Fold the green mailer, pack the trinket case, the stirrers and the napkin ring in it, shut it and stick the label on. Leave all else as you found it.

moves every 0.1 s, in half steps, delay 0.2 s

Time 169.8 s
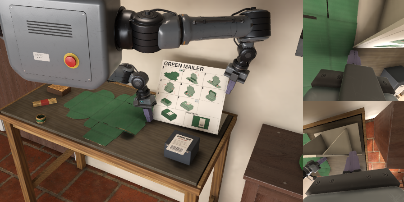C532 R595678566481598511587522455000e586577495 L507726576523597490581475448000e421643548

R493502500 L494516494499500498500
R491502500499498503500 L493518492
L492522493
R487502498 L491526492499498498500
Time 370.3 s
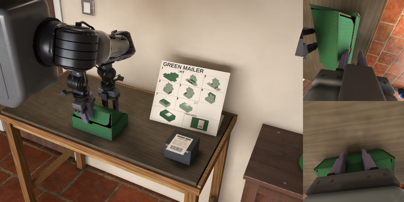C532 R458716585504600509589500454050e478606521 L438704546510598519455522413029e383594570

L507502512
L505504509
L503506505
L500514500
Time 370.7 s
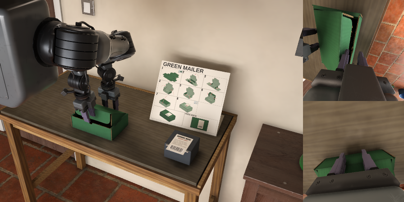C532 R458716584504600509589500454050e478606521 L439704548510598519455522413030e383594571

L498520497e505506497
L498526497
L498526497
L499520498
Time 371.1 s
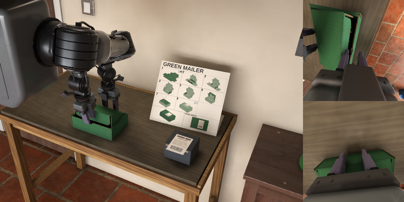C532 R458716584504600508589500454050e478606521 L438707547510598519455522413029e383595570

L501512502
L502506503
hold
hold
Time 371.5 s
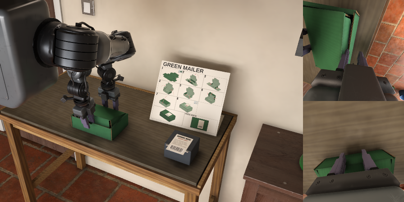C532 R458716584504600509589500454050e478606521 L438711546510598520455522413029e384598569

R495500496498500501476 L502498503
L500498500
R498500497 L498494497
R505496497 L496486489498500501500
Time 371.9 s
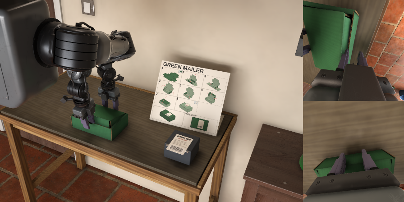C532 R458716584504600508589500454050e478606521 L438712545510598520455522413030e384599569

R514492497 L496474484497500502500
R534482492 L497456490493500504500
R556470484 L500442500488502507500
R569458472 L505440520483502507500e482456517
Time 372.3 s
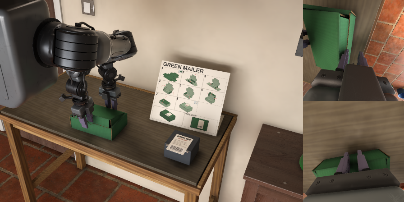C532 R460715584504600508589500454026e479606521 L436708543509598518455520413030e384597569

R576452459 L507448540482500508500e478458517
R573454447 L509468557483500510500e484470512
R567458436e590454451 L511492563486500508500
R558462423500502500500 L509514552
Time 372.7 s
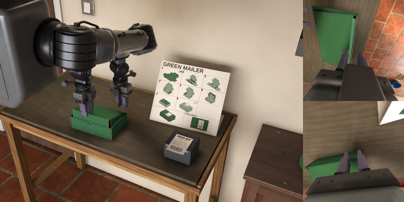C532 R475706576504600508589500454026e497598516 L437696549503600506454507411030e380589573

R550468414500506500500 L506530538497500502500
R543476406504518502500 L503542517
R542484405508532502500 L499544503
R541492403512544505500 L499540494
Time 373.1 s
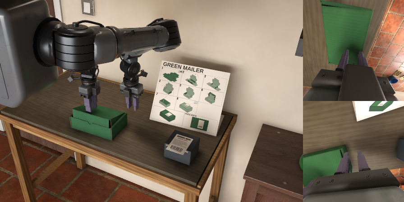C532 R488698559504600509587501451026e517589503 L439700559500600500454500411030e379589573

R540496401513552506500 L499536494
R541496403514554508500e555496383 L500532496
R539498404515554510500 L501526497
R540498401515556510500 L501516497
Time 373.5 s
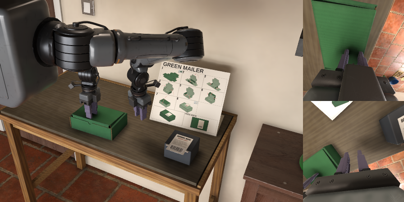C532 R497695538505598517565510424026e533589480 L439708559500600500454500411030e380595572

R540498401516554512500
R543496402517554513500 L503486501498500501500
R542496400515554514500 L507466508497500502500
R542498405518552515500 L516446528491500505500e509462504
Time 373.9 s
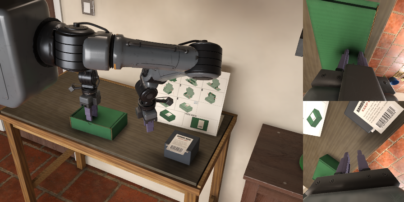C532 R506695516506596527527524407026e541588450 L439710558500600500454500411030e381597571

R543500411521546516500 L524436542488500507500e518458499
R547506425530532513500 L528440541485500506500e522464494
R553514444542518506500 L523454535488500507500
R559518462549504497500 L511474524491500505500
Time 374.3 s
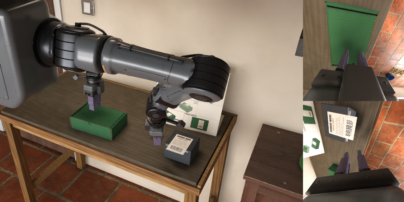C532 R516694496506592539488539409026e537584417 L443698565497600493454492412030e383590571

R561518477551494489500 L506488510497500502500
R548516487543490487500
R530512492529492490500
R516506496516496496500
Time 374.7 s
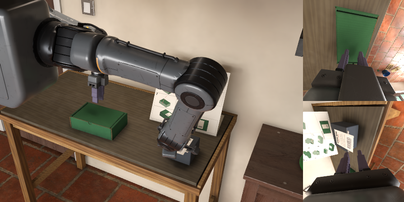C532 R528698488510573568487568428026e532581404 L445693569494599487454486412030e386587570

R504502500
R499502503502500499500
hold
R500500500
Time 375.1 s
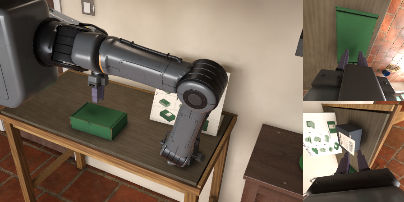C532 R531699487510565575491576435026e533584407 L445693569494599488454486412030e386587570

L500500500500500500470
R500502500506500499500
R499506503513500499500
R503514505526500497500e510550542
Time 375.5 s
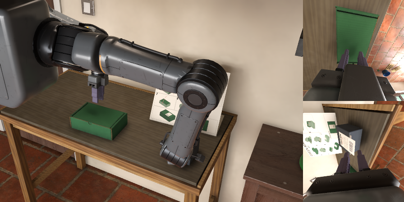C532 R531699487510564576492576436026e534584408 L445694569494599488454486412030e386587570

R504518507538500494500e507586556
R499522505549500493500e490620554
R498520508553500493500e466640542
R498518504545500495500e454626524
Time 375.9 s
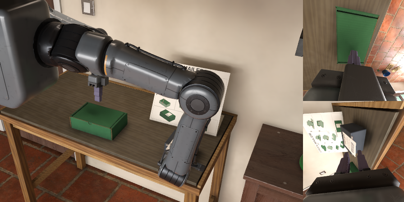C532 R532702488511546588494589455026e536595416 L445693569494599488454486412000e386587570

R495514507535500496500e449596499
R499510510529502495500e440582476
R501512506526502497500e434576469
R503514510521502497500e435572479
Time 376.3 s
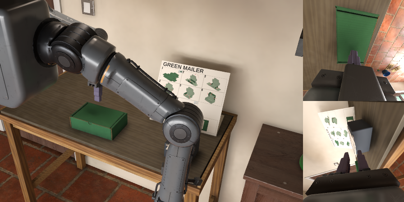C532 R531706490512516598498599484026e527620421 L445693569494599488454486412000e386587570

R506512519517502497500e444558495
R507508528e468534500
R506504531502500499500e489512501
R506500531e500504504
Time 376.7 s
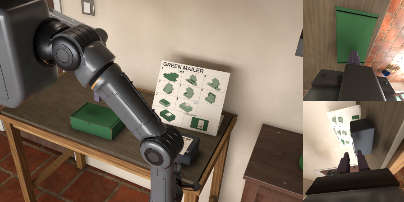C532 R532709493513501599500600499026e513635417 L445693569494599488454486412000e386587570

R504500528e502500503
R502500520e503500501 L500500500
R500500509e501500497
R501500502500500500500
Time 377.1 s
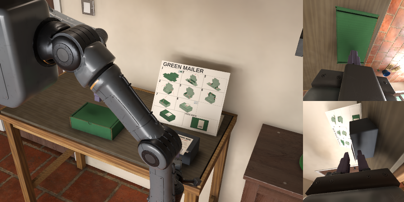C532 R533709499513500599500600500026e512637418 L445694569494599488454486412000e386587570

hold
hold
hold
hold
R501498502
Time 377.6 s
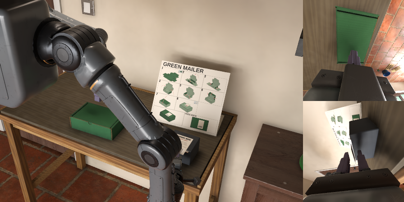C532 R533709500513500599500600500026e512637417 L445694569494599488454486412000e386587570

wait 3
R500500500500500500494
hold
hold
R500500500500500500494
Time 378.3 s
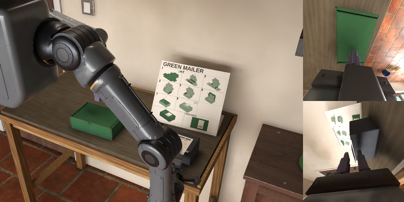C532 R533709500513500599500600500026e512637417 L445694569494599488454486412000e386587570

hold
R500500500500500500495
hold
R500500500500500500497
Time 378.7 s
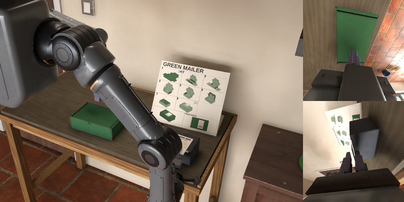C532 R533709500513500599500600500010e512637417 L445694569494599488454486412000e386587570

hold
R500500500500500500497
hold
R500496500
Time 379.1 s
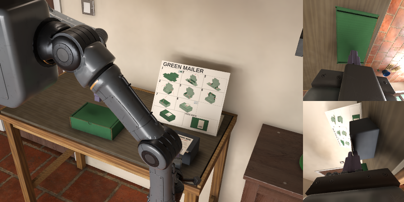C532 R533709500513500599500600500000e512637417 L445694569494599488454486412000e386587570

R500488500
R500480500e513480483
R499474498e515474478
R499466494e520466475
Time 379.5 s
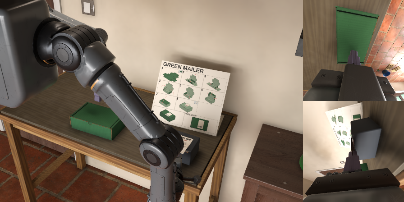C532 R533707500513500599500600500000e513636417 L445693569494599488454486412000e386587570

R496458493e522460474
R489452497
R477454504
R454466517498500501500
